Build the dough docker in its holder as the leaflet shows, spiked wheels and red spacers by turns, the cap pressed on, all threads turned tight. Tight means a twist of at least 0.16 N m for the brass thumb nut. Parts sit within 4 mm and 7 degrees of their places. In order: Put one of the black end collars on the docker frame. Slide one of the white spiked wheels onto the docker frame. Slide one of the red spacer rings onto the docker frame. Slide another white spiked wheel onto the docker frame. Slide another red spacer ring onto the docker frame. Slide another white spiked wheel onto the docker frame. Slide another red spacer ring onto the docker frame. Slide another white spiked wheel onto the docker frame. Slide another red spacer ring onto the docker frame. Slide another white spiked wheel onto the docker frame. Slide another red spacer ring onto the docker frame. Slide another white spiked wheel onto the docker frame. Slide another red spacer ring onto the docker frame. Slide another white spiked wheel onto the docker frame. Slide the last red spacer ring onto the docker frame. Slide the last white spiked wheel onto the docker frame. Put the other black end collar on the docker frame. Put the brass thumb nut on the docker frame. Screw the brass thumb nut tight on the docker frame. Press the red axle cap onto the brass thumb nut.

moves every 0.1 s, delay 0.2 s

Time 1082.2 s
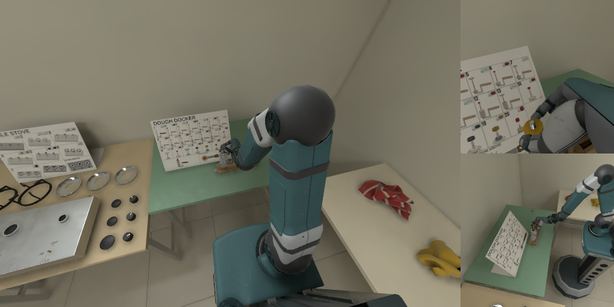C550 R489646385434567534545500589014t515525624i516564625m506545563e525536302 E490550

R494496504491468463500i500504500
R494497503495463463500t500499500
R494498502500459465500i500502500m500499505
R494498500505456467500i500502500m500500506
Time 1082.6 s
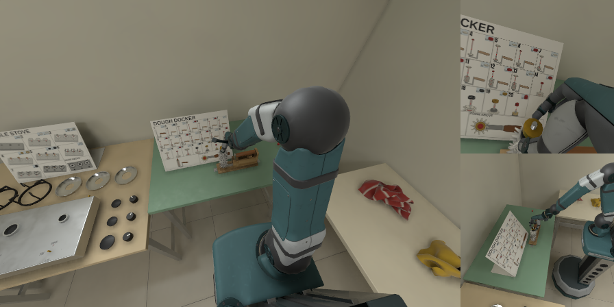C550 R488645386472596502502499600021t515520624i515569625m506545563e526534297 E490550

R494499498511455469500i500502500m500500506
R494500496515455472500m500500506
R495502494521457473500i500501500m500499504
R496503493526459475500t500501500m500499503
